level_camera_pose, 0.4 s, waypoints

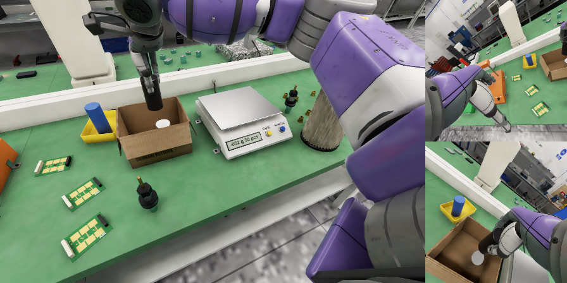R -165 225 448, 0 100 0, -42 0 91, 35, tips 16 23 124, 21 72 126, 3 73 126, -12 66 122. L -325 54 83, 0 100 0, 69 0 -72, 96, tips 15 12 123, 21 -106 124, 4 -106 125, -13 -107 122. Camera 1155, 0 69 72, 100 0 0
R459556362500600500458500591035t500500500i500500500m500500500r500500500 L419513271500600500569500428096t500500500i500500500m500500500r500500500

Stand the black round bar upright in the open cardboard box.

R448558354500600500459500591020t503539483i499473492m502484495
